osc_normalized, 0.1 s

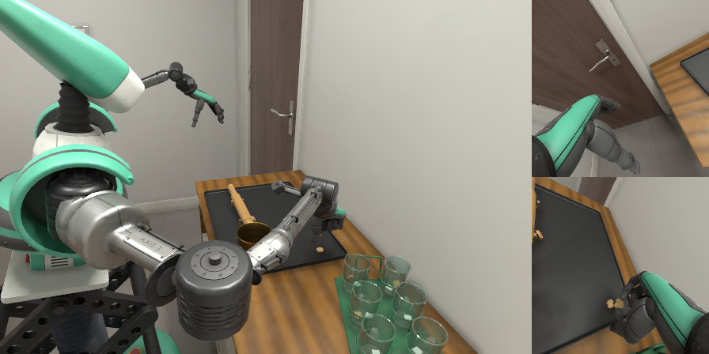R 573 -242 880, 0 -1 -100, 81 59 0, 7, tips 18 30 107, 18 61 108, 7 43 67, -10 40 59, -21 40 54. L 504 416 1022, 0 0 -100, -100 -7 0, 96, tips 15 12 123, 21 -104 125, 4 -107 126, -13 -107 122, -28 -103 103. Base. Camera 117 -775 1387, 43 79 -44, 88 -47 2

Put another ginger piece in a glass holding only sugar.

[0.012, -0.121, 0.060, 0.000, 0.000, 0.000, 1.00, 0.000, 0.000, 0.000, 0.000, 0.000, 0.000, 0.000, 0.000, 0.000, 0.000, 0.000, 0.000, 0.000, 0.000, 0.000, 0.000, 0.000, 0.000, 0.000, 0.000, 0.000, -1.00, 0.000, 0.000, 0.000, 0.000, 0.000, 0.000, 0.000, 0.000, 0.000, 0.000, 0.000, 0.000, 0.000, 0.000, 0.000, 0.000, 0.000, 0.000]
